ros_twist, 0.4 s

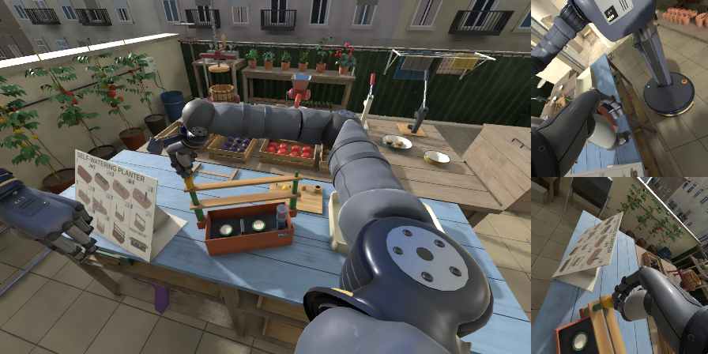R 586 -226 307, 0 0 -100, 99 13 0, 0, tips 16 44 121, 23 53 123, 6 53 122, -10 40 65, -21 39 59. L 523 52 315, 0 0 -100, 84 54 0, 31, tips 16 -24 125, 24 -70 126, 6 -70 125, -10 -40 66, -21 -39 59. Base. Head -46 40. Camera 109 -61 681, 53 -55 -65, -72 -69 0

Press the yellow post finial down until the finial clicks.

right_twist: {linear: {x: -0.015, y: -0.002, z: -0.056}, angular: {x: -0.02, y: 0.10, z: 0.00}}
right_gripper: {position: 0.000}
right_thumb: {thumb_x: -0.004, thumb_y: -0.027, thumb_z: 0.016}
right_index: {index_x: 0.002, index_y: 0.016, index_z: 0.006}
right_middle: {middle_x: 0.002, middle_y: 0.013, middle_z: 0.009}
right_ring: {ring_x: 0.000, ring_y: 0.000, ring_z: -0.003}
right_little: {little_x: 0.001, little_y: 0.002, little_z: -0.005}
left_twist: {linear: {x: 0.000, y: 0.000, z: 0.000}, angular: {x: 0.00, y: 0.00, z: 0.00}}
left_gripper: {position: 0.031}
left_thumb: {thumb_x: 0.000, thumb_y: 0.000, thumb_z: 0.000}
left_index: {index_x: 0.000, index_y: 0.000, index_z: 0.000}
left_middle: {middle_x: 0.000, middle_y: 0.000, middle_z: 0.000}
left_ring: {ring_x: 0.000, ring_y: 0.000, ring_z: 0.000}
left_little: {little_x: 0.000, little_y: 0.000, little_z: 0.000}
cmd_vel: {linear: {x: 0.000, y: 0.000}, angular: {z: 0.000}}
head: {pan: 0.00, tilt: 0.00}
